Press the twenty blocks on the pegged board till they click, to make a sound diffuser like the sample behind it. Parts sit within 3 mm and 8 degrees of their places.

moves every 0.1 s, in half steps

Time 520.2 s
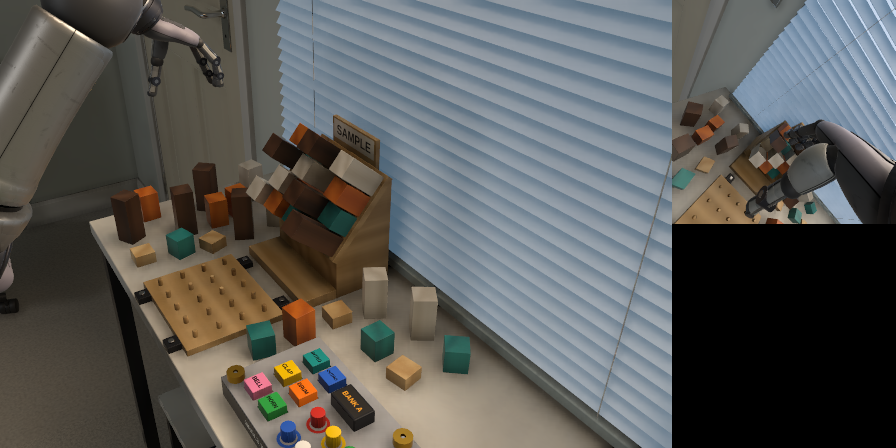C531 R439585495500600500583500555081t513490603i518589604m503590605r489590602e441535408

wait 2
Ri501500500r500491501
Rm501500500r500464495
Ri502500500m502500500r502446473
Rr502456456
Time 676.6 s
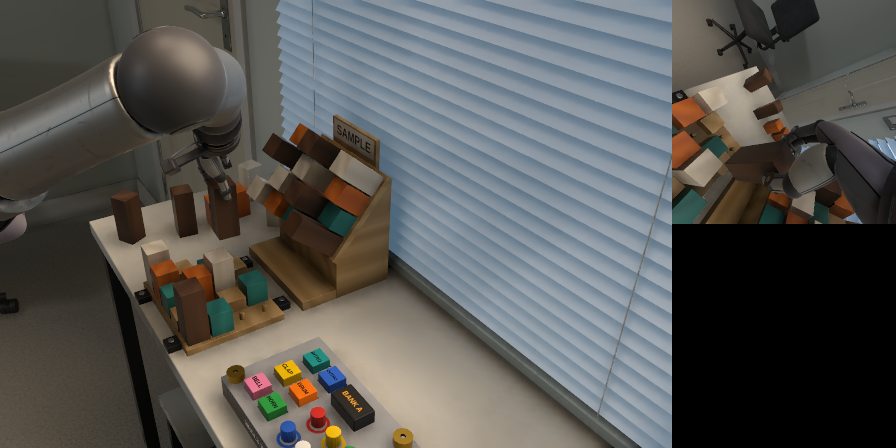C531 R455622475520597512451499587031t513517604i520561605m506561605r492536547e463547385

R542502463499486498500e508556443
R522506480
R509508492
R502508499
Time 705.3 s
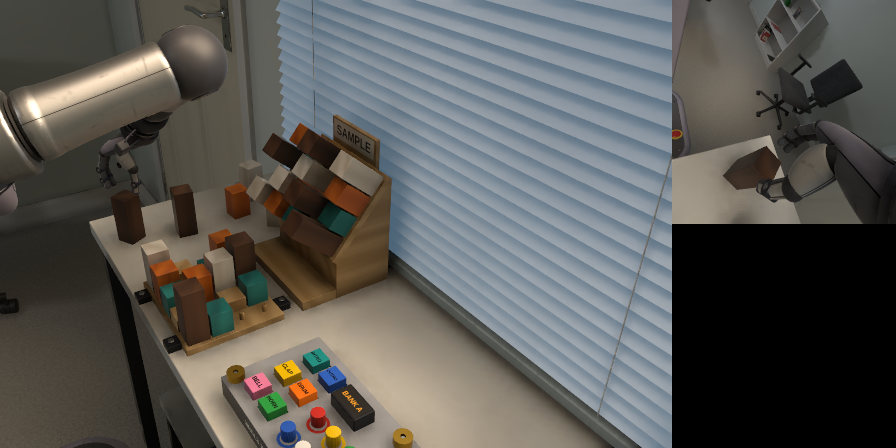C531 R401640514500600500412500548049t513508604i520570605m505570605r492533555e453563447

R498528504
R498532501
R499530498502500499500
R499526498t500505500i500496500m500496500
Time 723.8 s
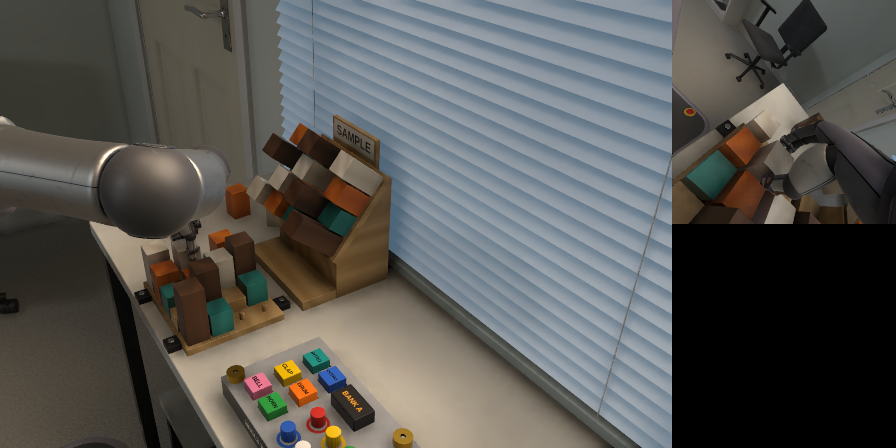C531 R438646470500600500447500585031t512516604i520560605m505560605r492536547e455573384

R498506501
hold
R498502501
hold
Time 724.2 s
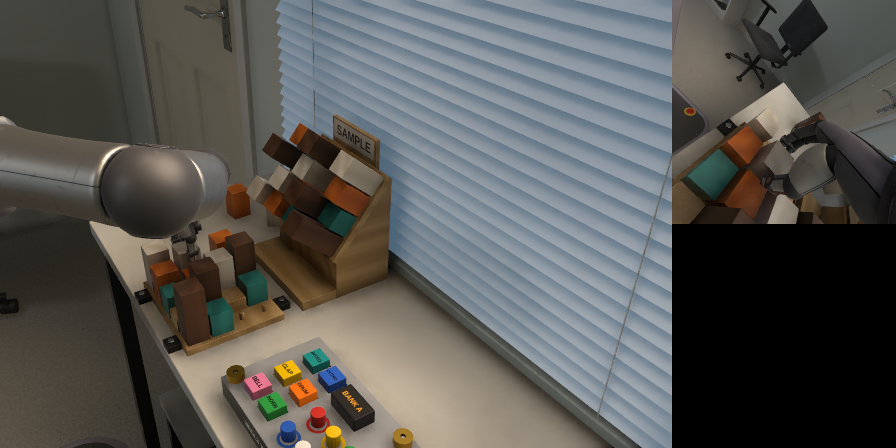C531 R438647470500600500447500585031t512516604i520560605m505560605r492536547e456573384

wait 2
R498504501
R498508501t501513498i500494499m500493499
Rt500504500i500498500m500498500
Rt500499500i500501500m500501500
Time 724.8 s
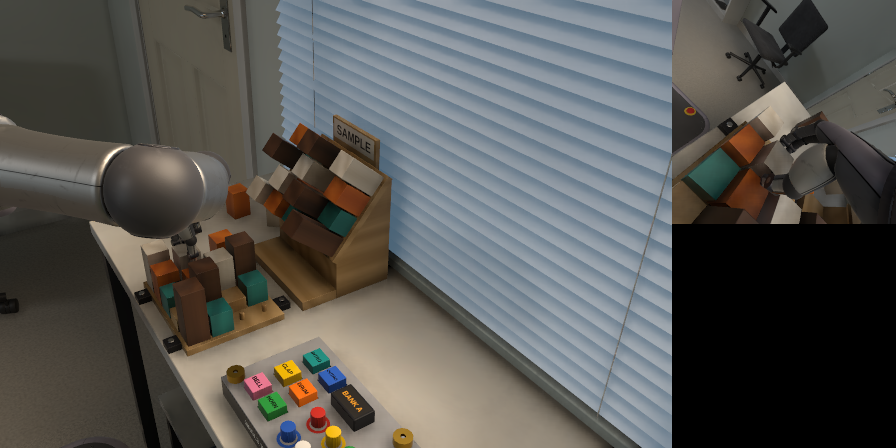C531 R438648470500600500447500585032t512515605i520560606m505560606r492536547e456574385

Rt500498500i500502500m500502500
Rt500497500i500504500m500503500
Rt500496500i500504500m500504500
Rt500497500i500505500m500505500r500499504
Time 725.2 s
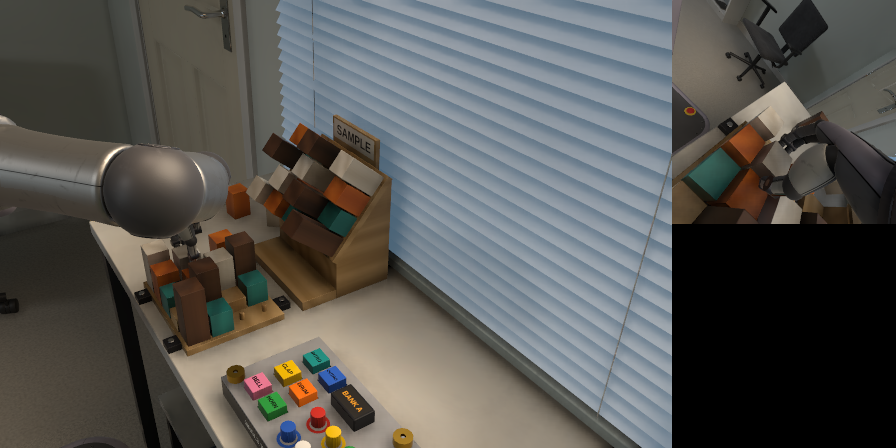C531 R438648470500600500447500585039t512512605i520563606m505563606r492536547e456574385

R498500501t500499500r500498505
Rr500498506
Rr500499504
Rr500500503
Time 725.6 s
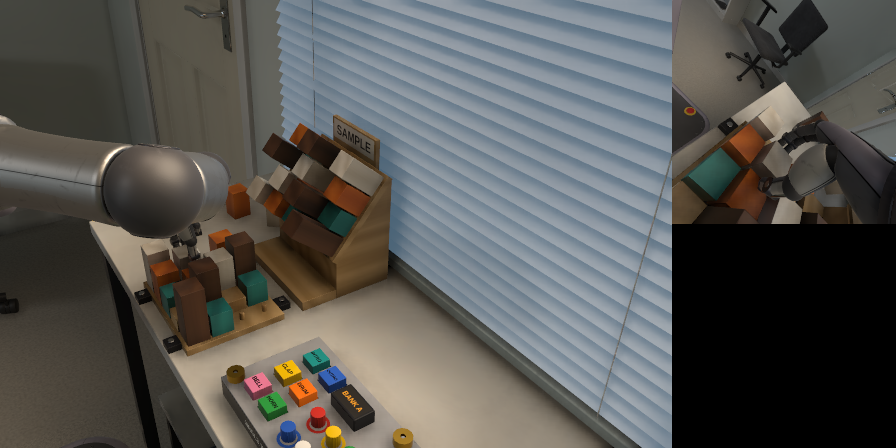C531 R438648470500600500447500585043t512511605i520567606m505567606r492534553e456574385

R497496500r500500502
Rt501505500i500496500m500495500
R499494498i500495500m500494500
R500494500t500505500i500495500
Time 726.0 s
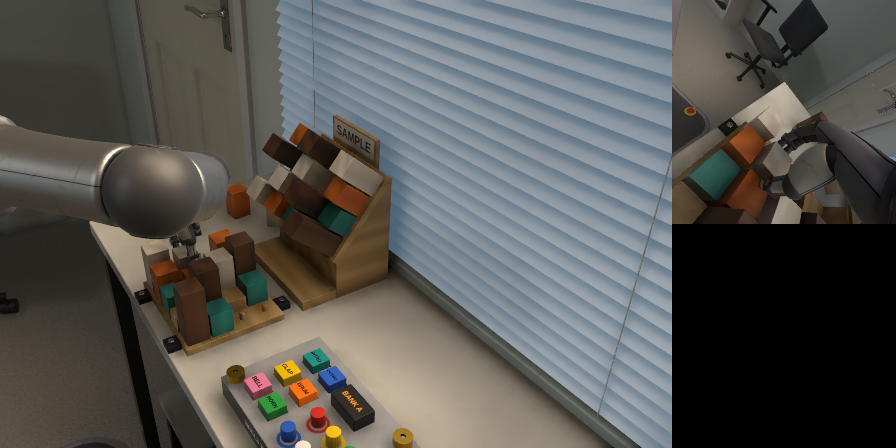C531 R438648470500600500447500585037t513514605i520564606m505563606r492534555e456573384

R500494500500498500500t500505500i500494500m500494500
R498496501t500500499i500494500m500499500
Rt500503499i500498499m500498499
Rt501510498i499497499m500496498r500500499
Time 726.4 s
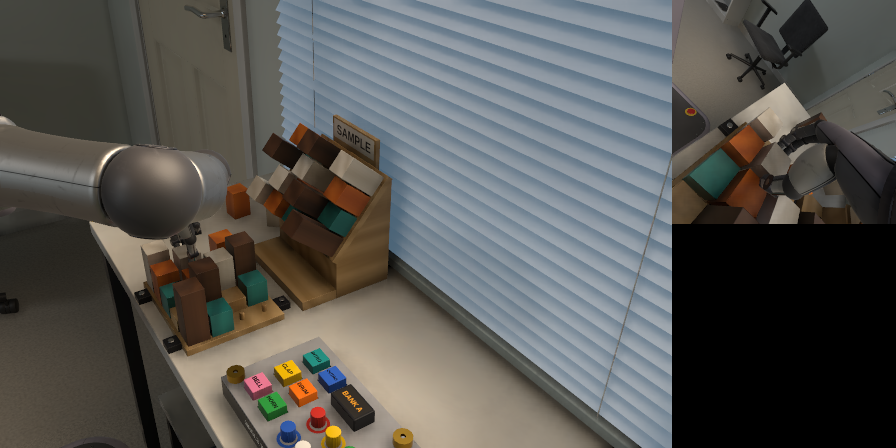C531 R438647470500600500447500585034t512514604i520560606m505561606r492534555e455573384

Rt501517497i499495498m500493497r500500497
Rt501518497i499493499m500493498
Rm500492498
Ri499492499r500500498
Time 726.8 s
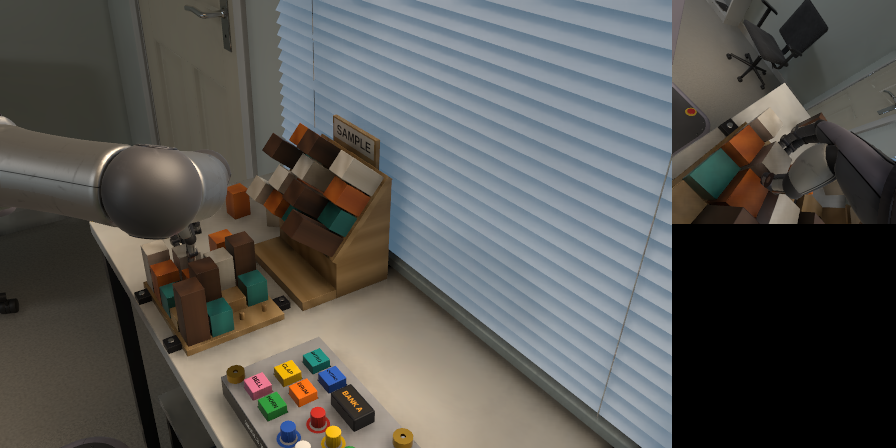C531 R438647470500600500447500585031t513517604i520561605m505561605r492534552e456573384

Rr500500498
Rt502519495i499490497m500490496r500500498
R498502501t503530489i499484495m499485494r500500498
R498504501t504535486i498482494m499482493r500500498
R498510501t504536486i498481495m499482493r500501498
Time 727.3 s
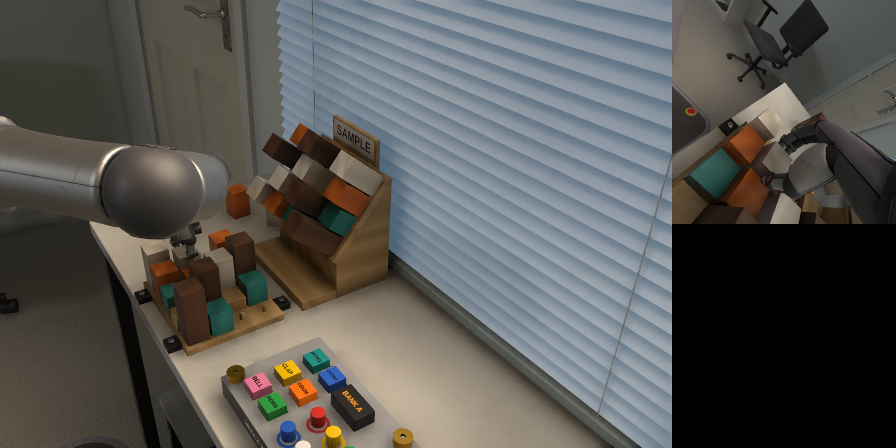C531 R438647470500600500447500585030t513518604i520560605m505560605r492534549e456573384

R498514501
R498520501i498481494r500501499
R500524500
R500524500
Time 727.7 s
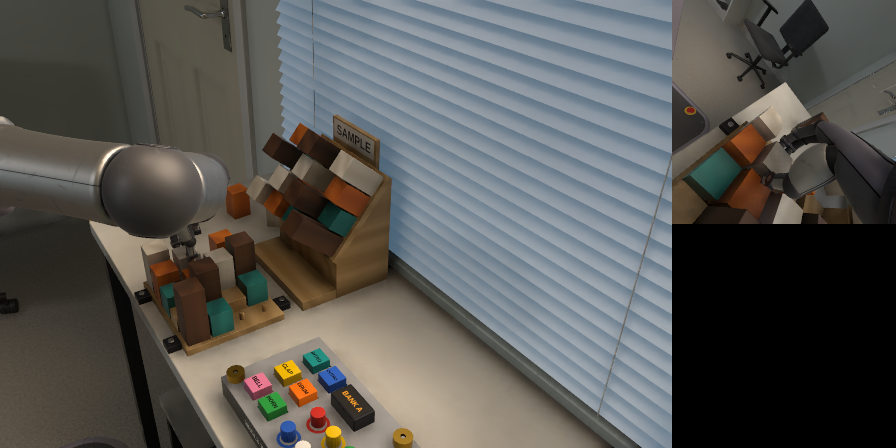C531 R438648470501600501447500585029t513517604i519559605m505559605r492535548e456574385

R500520500t504536485r500501499
R500508500
R500494500
R500492500
R500492500
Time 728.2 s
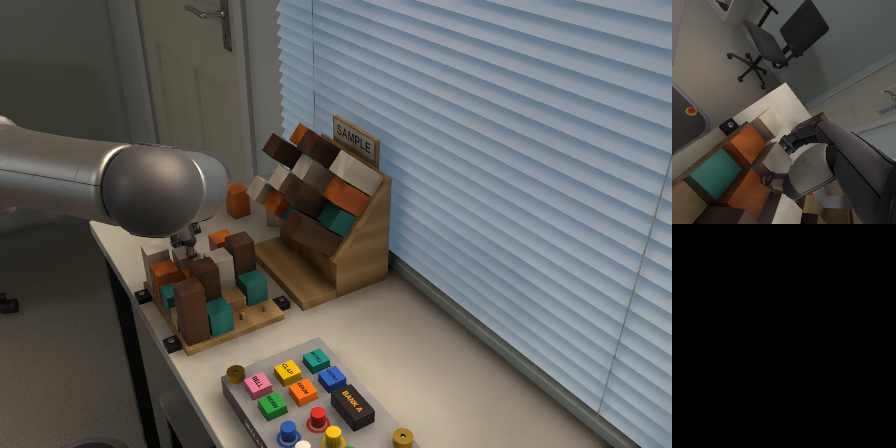C531 R438648470500600500447500584030t513517604i519559605m505559605r492536547e456573384

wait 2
R500496500t502528491i499486496m500486495
R498498501t501510498i500495499m500495499
Rt500499500i500501500m500501500
R498496501t500498500i500502500m500502500
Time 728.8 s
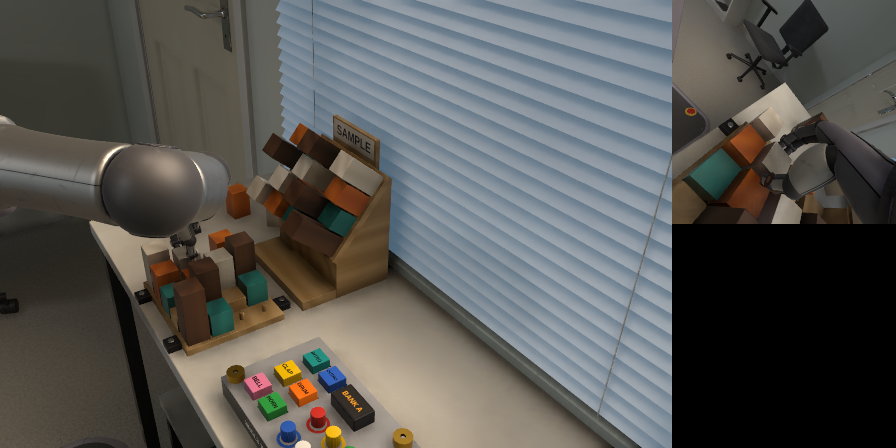C531 R438648470500600500447500585033t513515604i520561605m505561606r492536547e456573384

R500482500t500497500i499503500m500503500
R498464504t500499500i500501500m500501500
R493448521500502500500t500493500i500506500m500506500r500499501e500486503
R487440544498504501500t500492500i500508500m500507500r500499504e511478527
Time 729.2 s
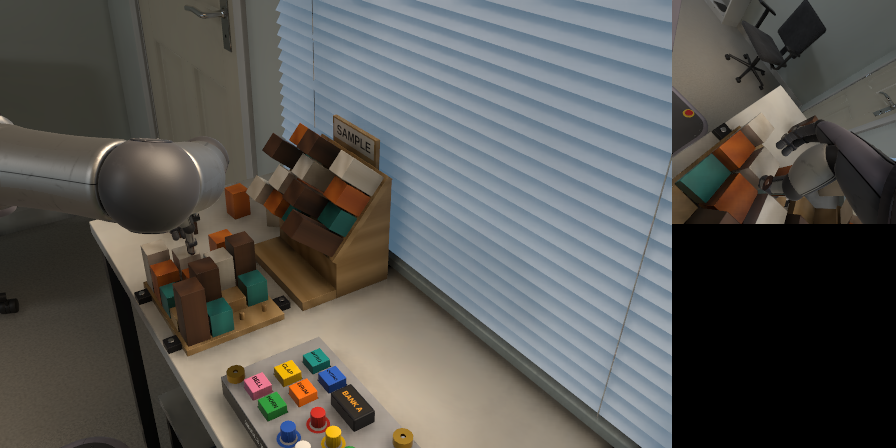C531 R437641472500600501447500585042t513511605i519565605m505565606r492536548e455572384

R482450576498506501500t500495500i500506500
R478466600500506500500r500499505
R473486617500508500500i501501500r500499504
R471496621500508500500t500501500r500499504
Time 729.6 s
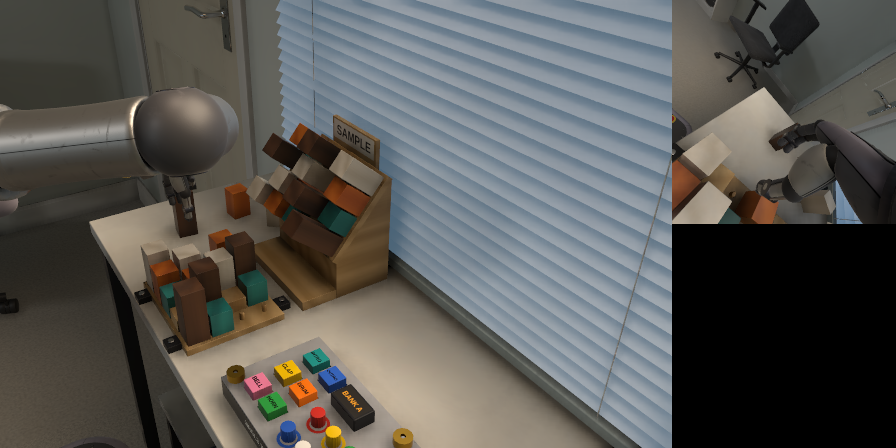C531 R433636489500600500451500587049t513508604i520570605m505570606r492534553e460565400

R471502621500508500500e511480635
R471506618502508499500e502490627
R472508609502508499500e493494616
R475510597502508499500e487500602
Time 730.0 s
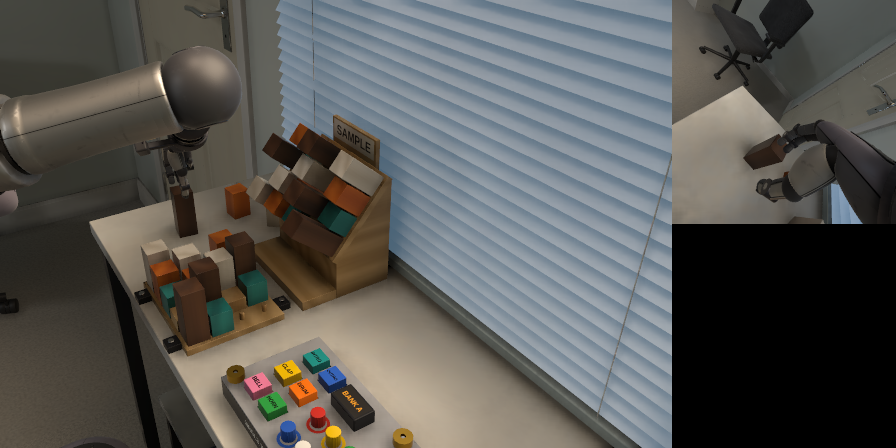C531 R428637510500600499455501589049t513508604i520570605m505570606r492534555e461562424

R480510577503506500500
R487510557
R491510533500504500500
R495510517500502500500
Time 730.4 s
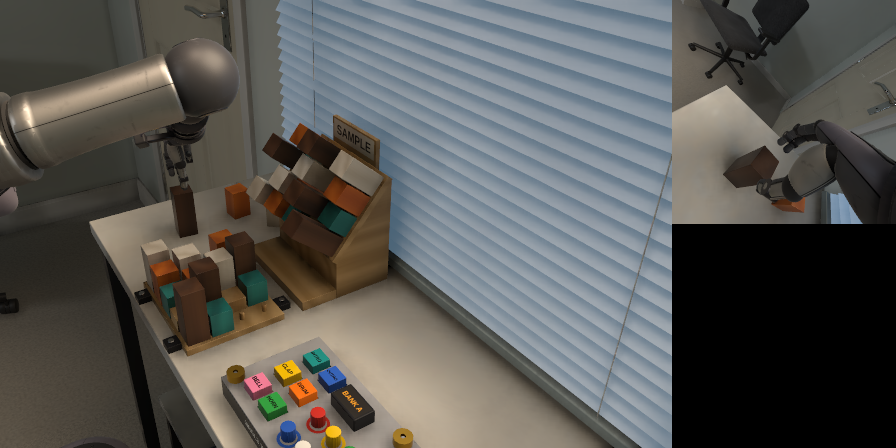C531 R426639520500600500458500591049t513508604i520570605m505570606r492534555e458563435

hold
R498504501
hold
hold
hold
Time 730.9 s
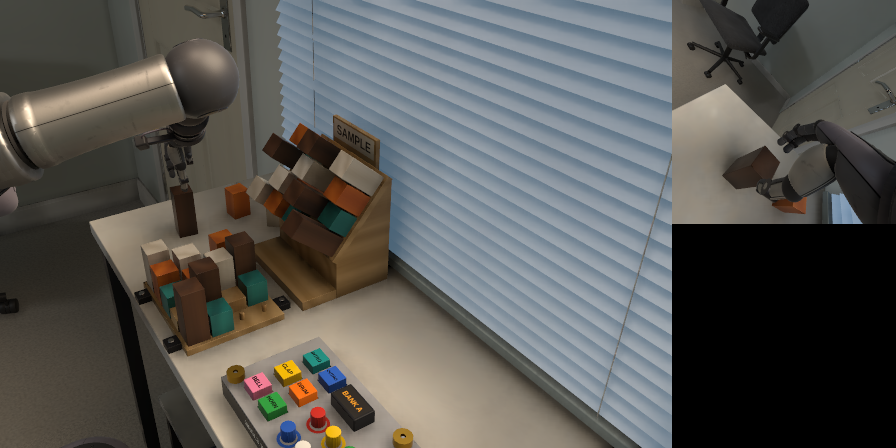C531 R426640520500600500458500591049t513508604i520570605m505570606r492534555e458564436

R498510501
R498520501502498499500
R498530501
R498532501
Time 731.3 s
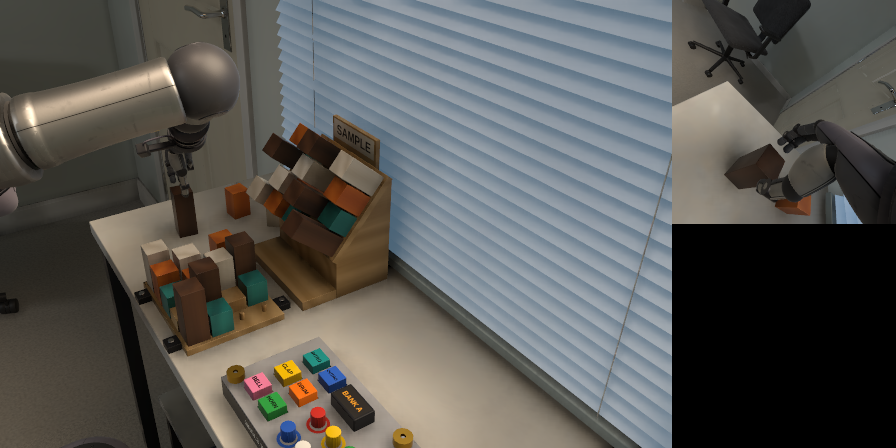C531 R426643520500600501457500590049t513508604i520570605m505570606r492534555e458565437

R498530501
R498524501t500504500i500496500m500495500
R498518501t500505500i500495500
R499512498t500505500i500495500m500495500
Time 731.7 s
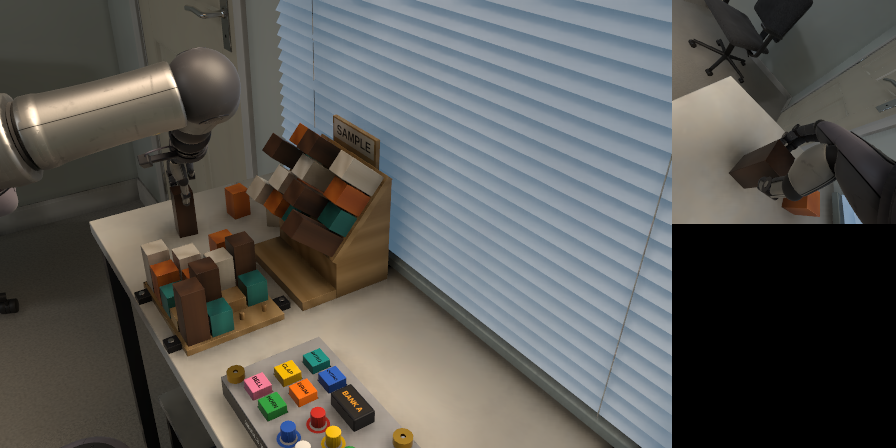C531 R426647520500600501457500590043t513511605i520567605m505566606r492534555e458567439

Rt500504500i500495500m500494500
R497502500t500504500i500495500m500494500
Rt500504500i500495500m500494500
Rt500504500i500495500m500499500
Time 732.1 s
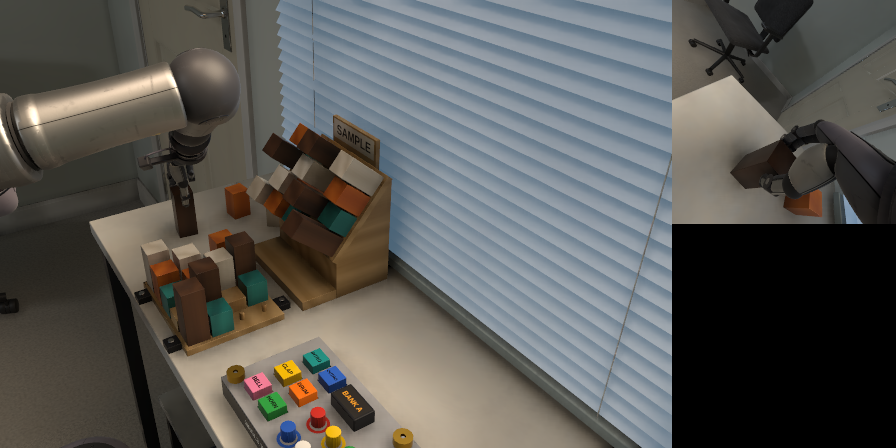C531 R426648520500600501457500590034t513515605i520561605m505561606r492534555e458567439

Rt500499500i500495500
R500496500t500505499i499498499m500496498
R499480498t501512498i499496499m500493498r500500498
R501460494t501518496i499494498m500491497e503486482
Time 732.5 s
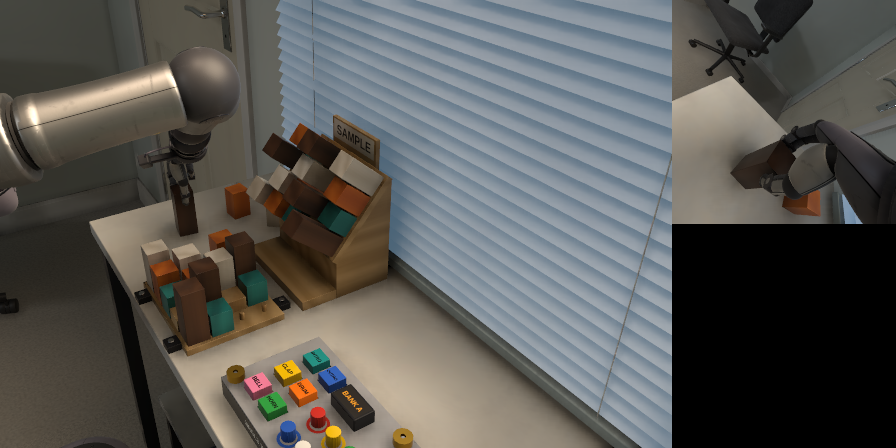C531 R426647520500600501457500590032t513515604i520560605m505560605r492534554e458567439

R507438479500498500500m500492498r500500497e507478461
R514424460499496498500i499492499m500491498e511474434
R526420433500494500500r500500498
R534424411500492500500i499492498r500500498
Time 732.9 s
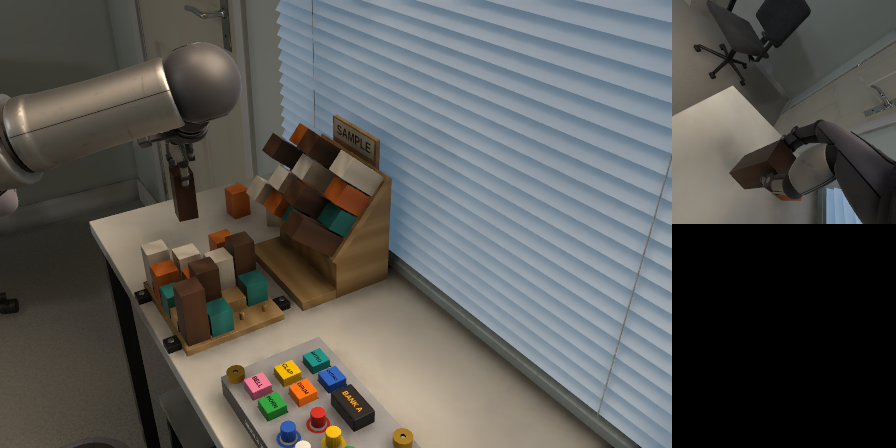C531 R429634512500600501455500589031t513516604i520560606m505560606r492534551e460563428

R539438395500490500500
R539448389500490500500r500500498
R539460395500490500500
R535466406500492500500r500500498
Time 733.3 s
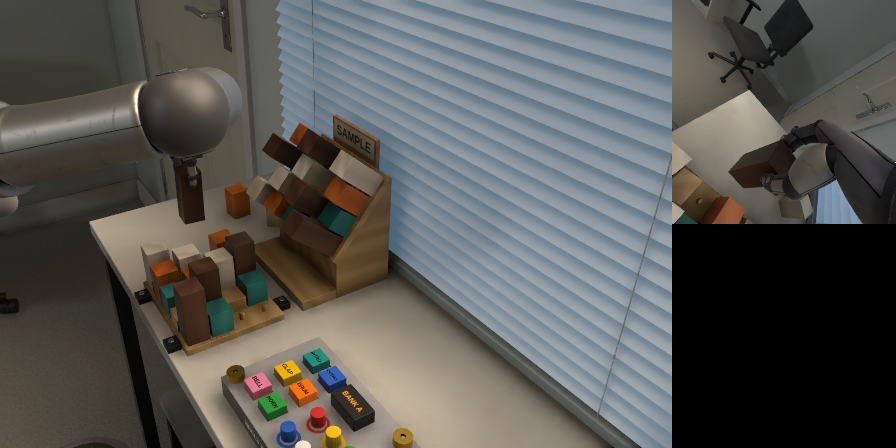C531 R437625493500600501450499586031t513516604i520560605m505559606r492534549e460562405

R527476425499492498500e484520416
R520484445
R512496467497496500500m499491497r500501499
R504506486
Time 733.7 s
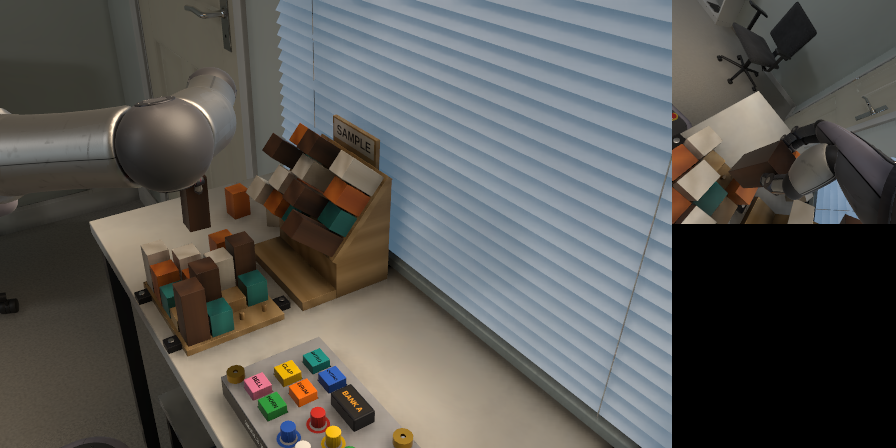C531 R441622483501600501447500585031t513516604i520560605m505559606r492534548e458565392

R500508497
hold
R498502501r500501499
hold
hold
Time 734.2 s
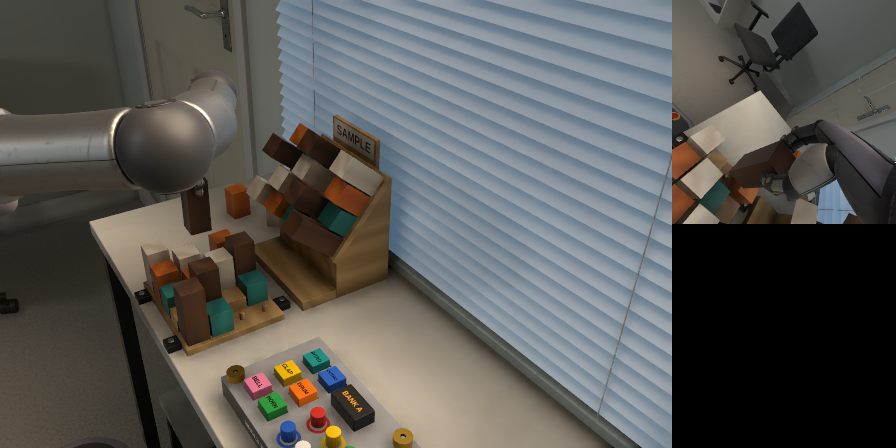C531 R441624483501600501447500585031t513516604i520560605m505559606r492536547e458566392

hold
R497504503502498499500
R497510503502494496500
R497520503
R497530503
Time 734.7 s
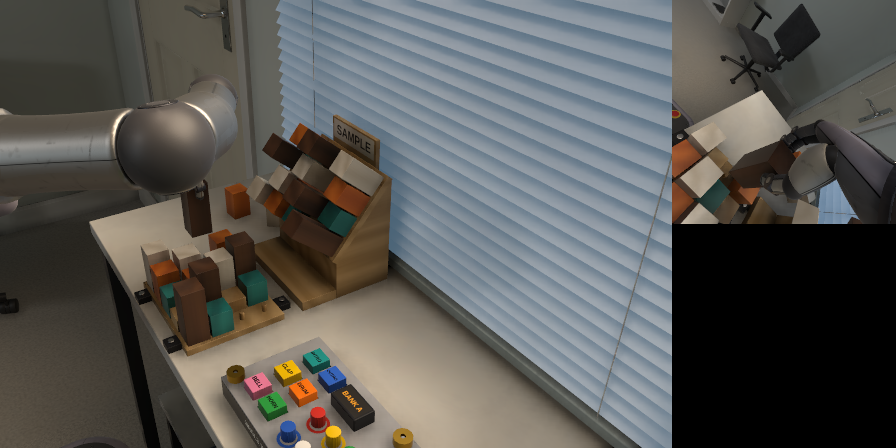C531 R441625483502600502444500583031t513516604i520560605m505559606r492536547e458566393

R498548501502500499500
R498560501
R498562501
R498552501
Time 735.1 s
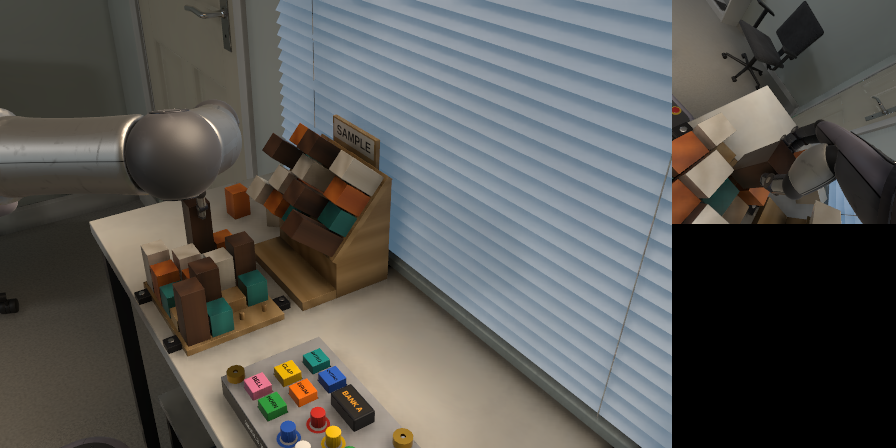C531 R441635483503600502444500583031t513516604i520560605m505559606r492536547e459569394

R498540501
R498526501
R498516501
R498510501
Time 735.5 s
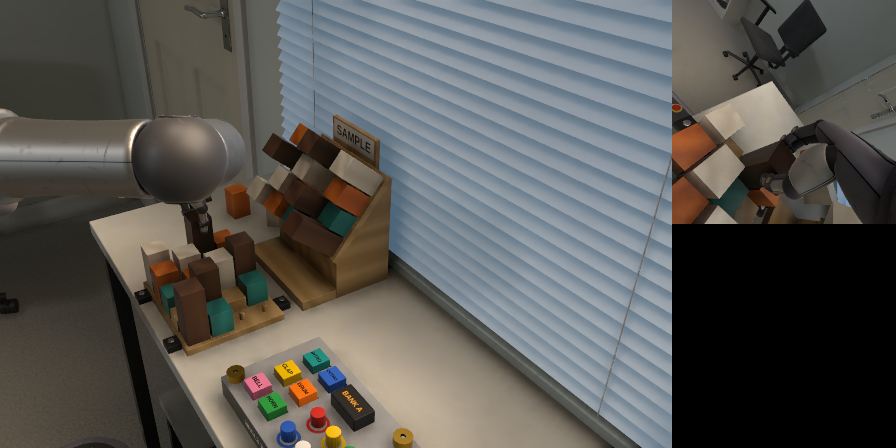C531 R441641483503600502444500583031t513516604i520560605m505559606r492536547e460571396

R498508501e500510497
R497506500
R497506500t499516497i500493499
R498506501
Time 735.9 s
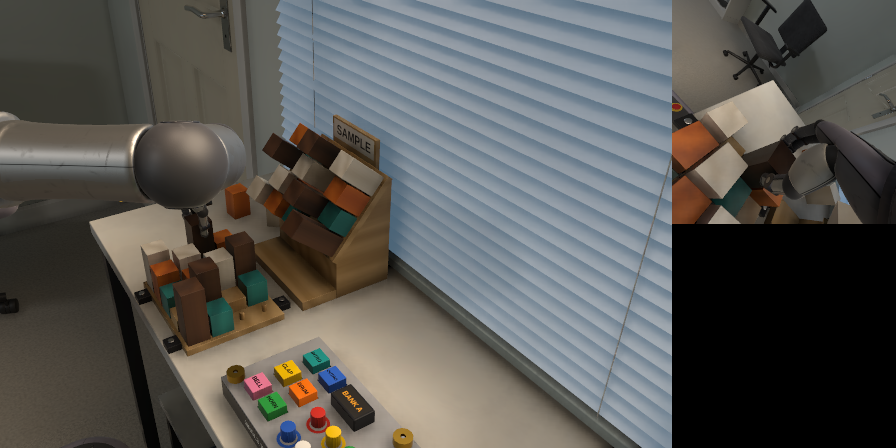C531 R441643483503600502444500583031t513516604i520560605m505559606r492536547e460572396

hold
hold
hold
R498504501t502521495i499492498m500489496
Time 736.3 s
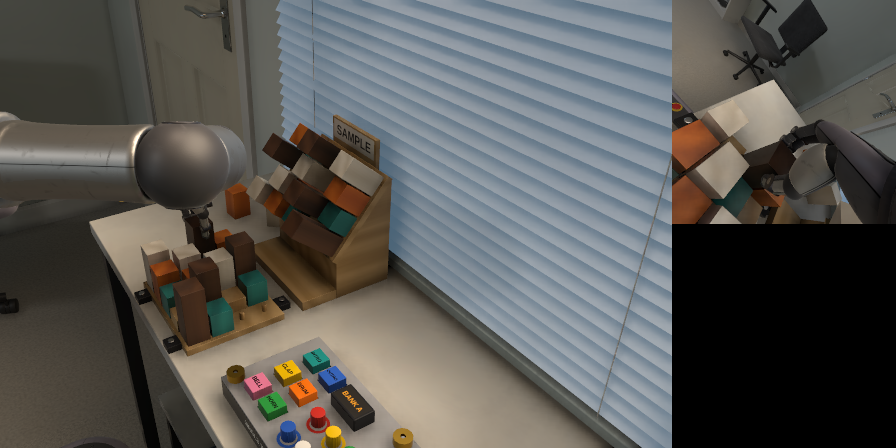C531 R441644483503600502444500583031t511516604i520559605m505559606r492536547e460572396

R498510501t504531490i498486496m500484493r500500501
R498516501t504536487i498483495m500481492
R498520501t504537486i498482495
R498520501m499480492
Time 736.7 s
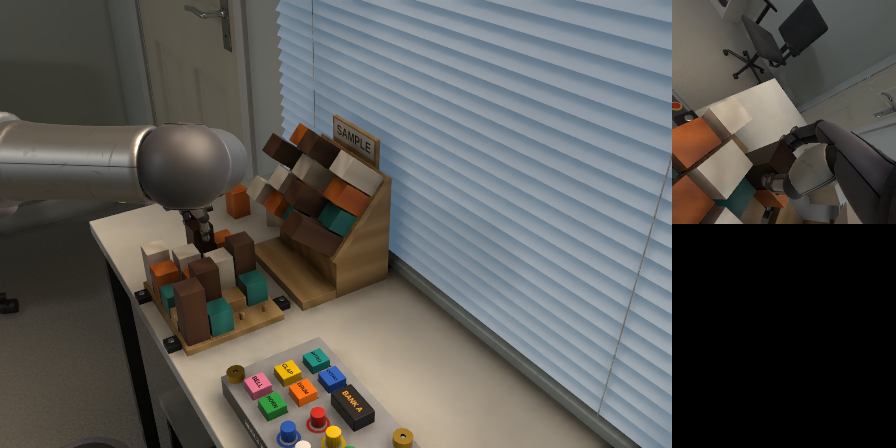C531 R441646484503600503445499583030t512517604i521559605m506559605r492536548e460573397

R499524498r500500499
hold
R500520500
R500508500
R500496500
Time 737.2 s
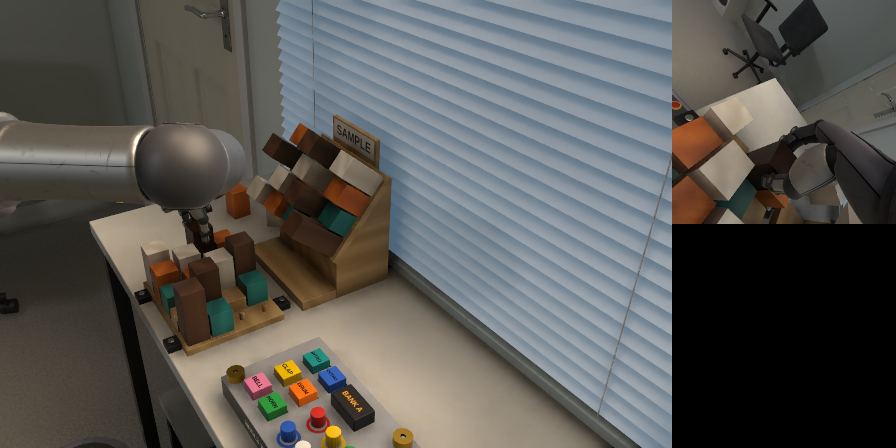C531 R440646483503600503445499583030t511516604i521558605m506559605r492536547e460573397

R500494500
R500494500
R500494500
Rt505536485i497482493
hold
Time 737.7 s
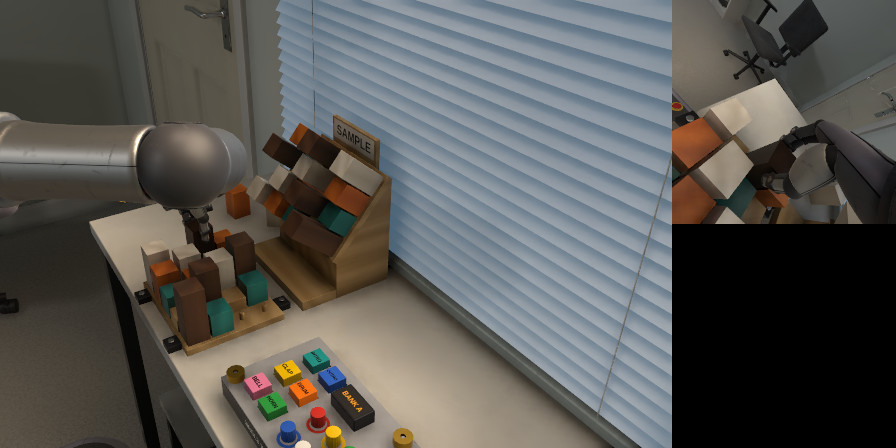C531 R441645483503600502444500583030t512517604i520559605m506559606r492536547e460573397

hold
R498496501t502519495i499490498m499489496
R498498501t500499500i501500500m500499500
Rt500498500i500501500m500501500
R498496501t500498500i500503500m500503500
R498482501t500497500i500503500m500503500
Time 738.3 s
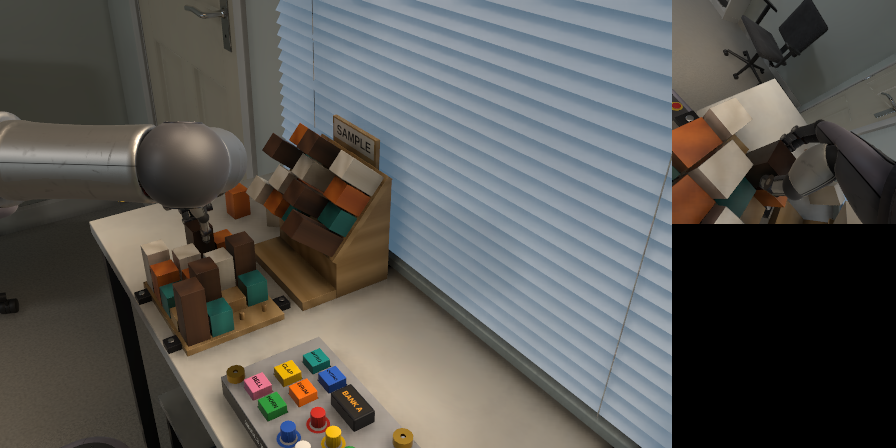C531 R441645483503600502444500583035t512514604i520562605m506562606r492536547e460573397

R498462501t500494499i500507500m500507499r500499502
R497434500t501496500i500505500r500499504
R499410498t501498500m500504499r500500505e489476480
R502390496t501501501m500501500r500499505
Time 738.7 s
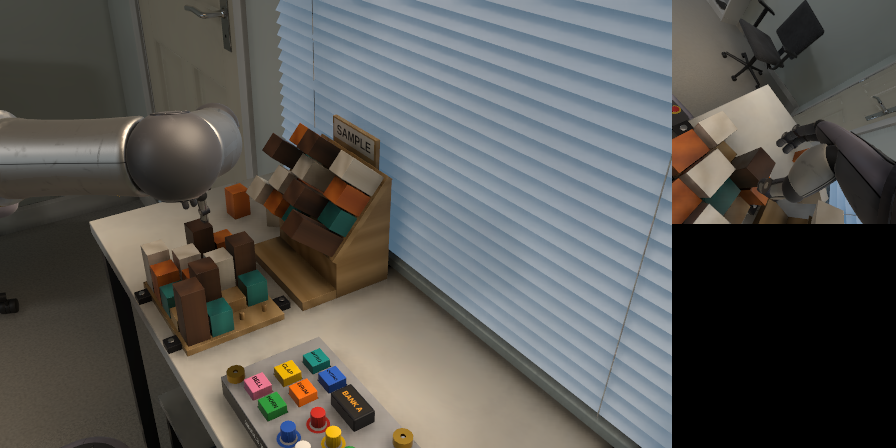C531 R441635483503600502445500583045t512510604i521567605m506568605r492535550e459569394

R504378492t500502500r500499504
R509374482r500499504
R514378473498498501500t500498500i499503500m500502500
R532400464
